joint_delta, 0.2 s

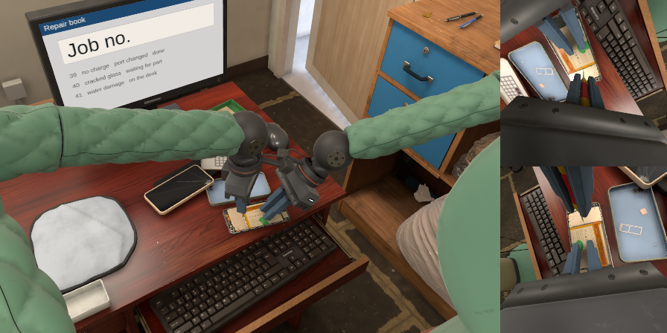R joints 80 64 -112 121 90 -26 -30, 608 -194 21, 15 66 -74, 97 -22 0, 13. L joints 91 13 -111 105 84 -69 133, 628 -139 59, 0 -1 -100, -64 77 -1, 13. Torso joints 658. Base. Camera 95 211 824, 58 -40 -71, -53 -85 4

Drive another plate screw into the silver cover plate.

R498497497498495499504501 L498500501499498499531487 B500500500
